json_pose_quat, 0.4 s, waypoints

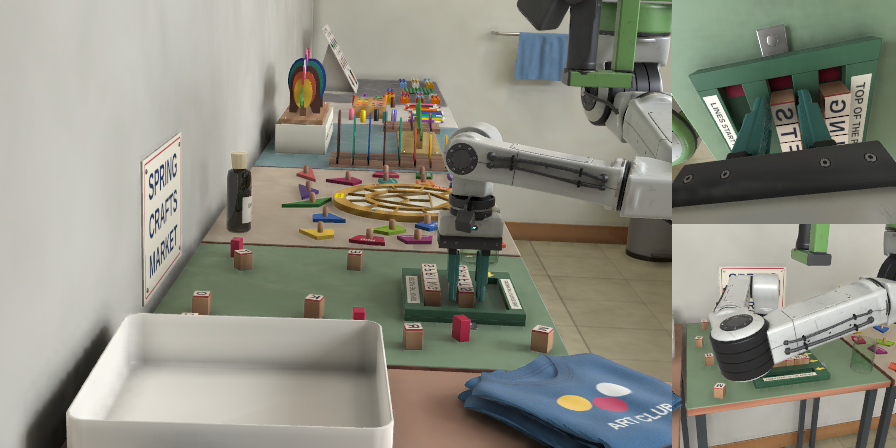R 597 238 37, 0 0 -100, 100 -1 0, 31. Base. Camera 769 1767 508, 2 -97 -24, -100 -3 3
{"arm": {"position": [0.597, 0.238, 0.037], "rotation": [0.002, -0.712, -0.702, 0.000], "gripper": 0.031}, "base": [0.000, 0.000, 0.000]}

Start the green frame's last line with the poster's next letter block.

{"arm": {"position": [0.597, 0.238, 0.046], "rotation": [0.001, -0.712, -0.702, 0.000], "gripper": 0.035}}
